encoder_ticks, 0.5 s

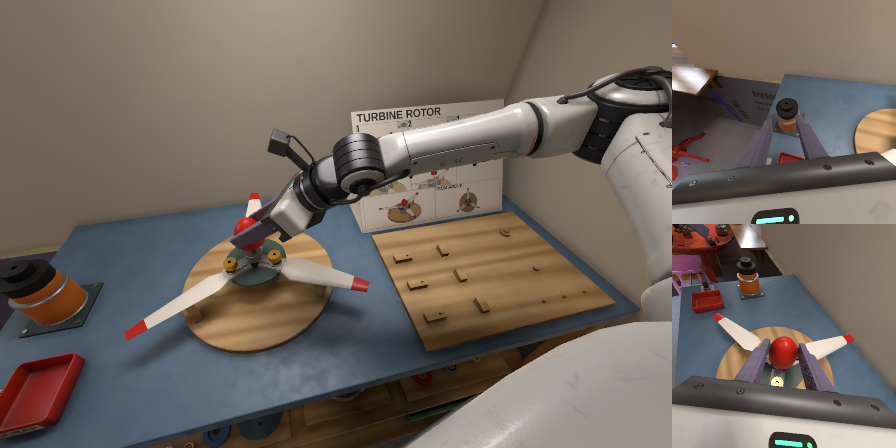R joints 102 50 -108 117 -114 32 35, 539 -66 154, 53 56 -64, 73 -69 0, 52. L joints 96 69 -85 127 -126 77 68, 542 304 225, 74 9 -67, 12 -99 0, 43. Torso joints 376. Base. Head -28 42. Camera 144 -39 492, 66 -35 -67, -47 -88 0
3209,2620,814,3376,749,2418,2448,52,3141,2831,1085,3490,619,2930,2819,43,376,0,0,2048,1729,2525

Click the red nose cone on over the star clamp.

3163,2612,806,3371,671,2398,2491,42,3136,2832,1081,3491,611,2925,2823,43,381,0,0,2048,1730,2525
